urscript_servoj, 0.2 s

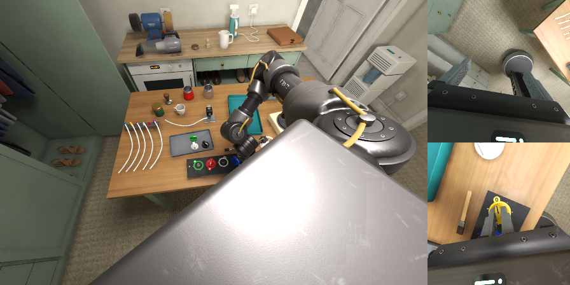R joints 74 40 -135 126 -74 -44 90, 274 -403 52, 2 -36 -93, -100 -6 0, 11. L joints -29 134 21 112 -60 29 140, 449 446 410, 0 0 -100, 0 -100 0, 110. Torso joints 883. Base. Head -38 57. Camera 106 -44 745, 42 -33 -84, -62 -78 0
servoj([1.2828, 0.7003, -2.3596, 2.2016, -1.2990, -0.7757, 1.5768]) # right
rq_move(230) # right
servoj([-0.5024, 2.3437, 0.3732, 1.9612, -1.0498, 0.5034, 2.4396]) # left
rq_move(0) # left
set_torso([0.883])
set_base([0.000, 0.000, 0.0000])
set_head([-0.6705, 1.0015])

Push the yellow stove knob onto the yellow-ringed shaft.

servoj([1.2849, 0.6997, -2.3605, 2.2046, -1.3029, -0.7749, 1.5816]) # right
rq_move(255) # right
servoj([-0.5033, 2.3437, 0.3732, 1.9612, -1.0493, 0.5025, 2.4399]) # left
set_base([0.000, 0.000, -0.0003])
set_head([-0.6684, 1.0007])
